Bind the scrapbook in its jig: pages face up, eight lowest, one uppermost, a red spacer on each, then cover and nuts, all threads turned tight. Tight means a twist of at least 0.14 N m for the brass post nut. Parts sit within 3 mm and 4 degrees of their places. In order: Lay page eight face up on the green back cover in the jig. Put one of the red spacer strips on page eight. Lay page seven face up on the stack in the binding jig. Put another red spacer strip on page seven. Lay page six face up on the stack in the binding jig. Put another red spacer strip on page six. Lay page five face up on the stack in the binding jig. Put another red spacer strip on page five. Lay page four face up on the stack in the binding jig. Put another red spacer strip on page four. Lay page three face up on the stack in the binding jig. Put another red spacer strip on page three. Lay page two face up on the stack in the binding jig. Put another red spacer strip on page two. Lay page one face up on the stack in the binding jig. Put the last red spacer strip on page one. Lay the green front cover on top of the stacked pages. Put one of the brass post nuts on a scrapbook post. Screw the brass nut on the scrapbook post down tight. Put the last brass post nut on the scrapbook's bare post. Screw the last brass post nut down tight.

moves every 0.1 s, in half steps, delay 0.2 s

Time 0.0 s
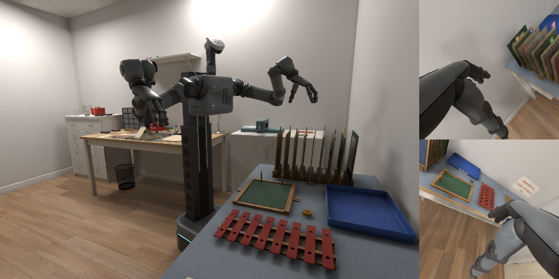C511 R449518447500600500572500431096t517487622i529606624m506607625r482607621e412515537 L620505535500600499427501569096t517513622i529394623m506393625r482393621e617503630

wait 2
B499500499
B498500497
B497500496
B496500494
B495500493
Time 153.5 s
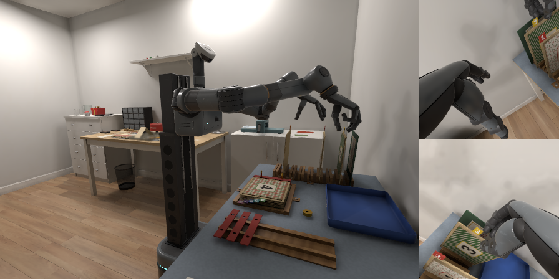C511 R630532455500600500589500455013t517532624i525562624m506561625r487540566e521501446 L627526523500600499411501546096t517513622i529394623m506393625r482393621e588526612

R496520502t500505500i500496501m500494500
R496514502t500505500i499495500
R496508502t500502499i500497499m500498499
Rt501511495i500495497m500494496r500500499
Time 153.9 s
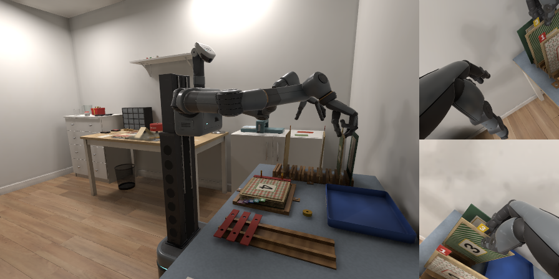C511 R629537456501600500589500455003t517537624i524556625m506555626r487540566e519504445 L627526523500600499411501546096t517513622i529394623m506393625r482393621e588526612

R499502498t503521491i499491496m500490494r500500497
R501484493t504527488i499488495m500487493
R499464485t503525489r500500497
R493446470r500500497
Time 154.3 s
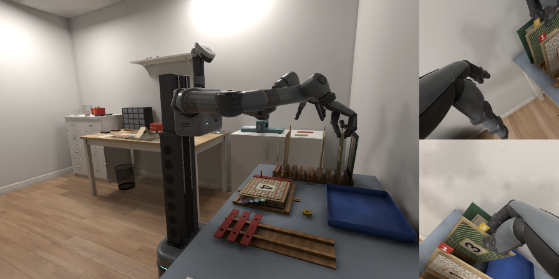C511 R629537455500600500589500455000t517538623i524554624m506554625r487540564e519504445 L627527523500600499411501546096t517513622i529394623m506393625r482393621e588526612

R483438455m500487493r500500497
R472438438r500500497
R464448422
R458462409t504524490r500501497e460478471
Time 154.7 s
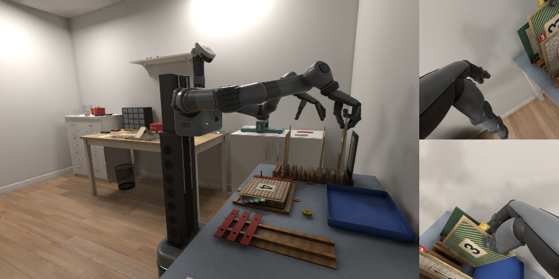C511 R626524446501600500589500455000t516539623i524555624m506554625r487540561e516499442 L627526523500600499411501546096t517513622i529394623m506393625r482393621e588526612

R454478407501500502500
R448492412504504503500
R443506419506508503500r500501499
R433516436514514506500
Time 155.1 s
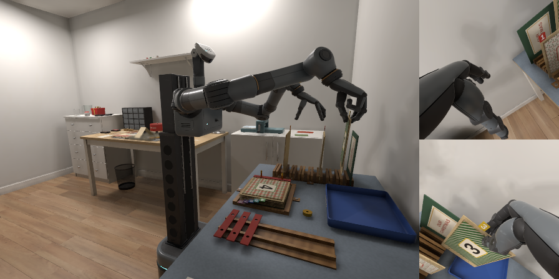C511 R616519427500600502589501454000t517539623i524555624m506554625r487541558e507496436 L627526523500600499411501546096t517513622i529394623m506393625r482393621e589526612

R426520453522518509500
R423520463527522509500
R421518469528524510500e438496480
R422514471528524510500
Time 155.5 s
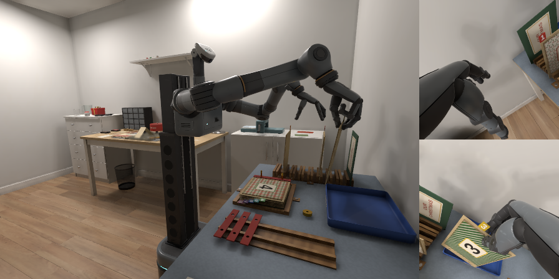C511 R600523416496599517582512444000t517539623i524555624m506554625r487542557e494498431 L627526523500600499411501546096t517513622i529394623m506393625r482393621e589526612

R424510470528526510500
R426512471528526510500
R428512470530524509500
R429516471531524511500
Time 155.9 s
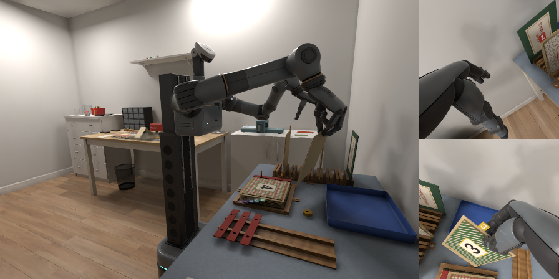C511 R584526411495593537569530434000t517539623i524555624m506554625r487542557e482497428 L627526523500600499411501546096t517513622i529394623m506393625r482393621e588526612

R432520472529524512500
R435524475528524510500
R436526477528526510500
R438528476528526510500
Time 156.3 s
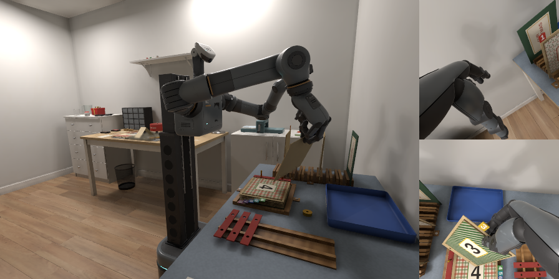C511 R571529406497583555556547432000t517539623i524555624m506554625r487542557e475497427 L627526523500600499411501546096t517513622i529394623m506393625r482393621e588526612

R441532477528524510500
R443536478530524509500
R447538480530524509500
R447538480528524510500
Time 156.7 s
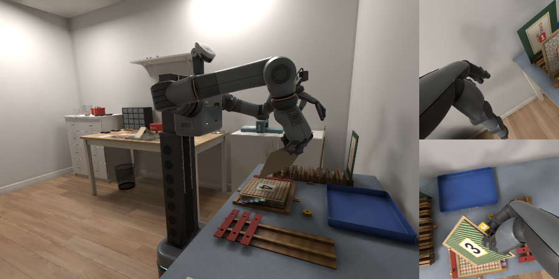C511 R556536402505568573537567436000t517539623i524555624m506554625r487542557e465497427 L627526523500600499411501546096t517513622i529394623m506393625r482393621e588526612

R451540483528524510500
R453542484528524510500
R456546484528526510500
R461546486528526510500
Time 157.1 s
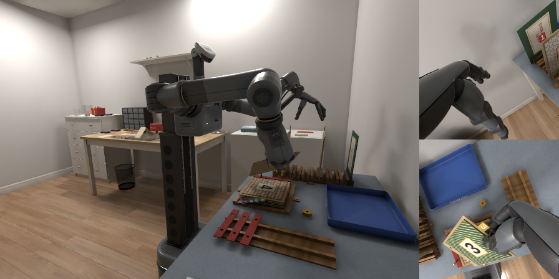C511 R546544398515552584521582446000t517539623i524555624m506554625r487542557e461498427 L627526523500600499411501546096t517513622i529394623m506393625r482393621e588526612

R464546487530524509500
R468546490530524509500e504512500
R471544492528524510500e503512501
R477536494525522509500
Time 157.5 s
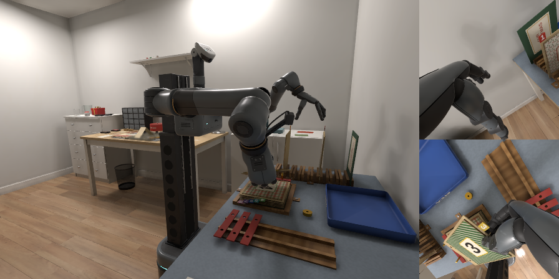C511 R538554396529534590506593463000t517539623i524555624m506554625r487542557e460502427 L627526523500600499411501546096t517513622i529394623m506393625r482393621e589526612

R480534497524520508500
R487526497519516506500
R492516497512512505500
R497508499
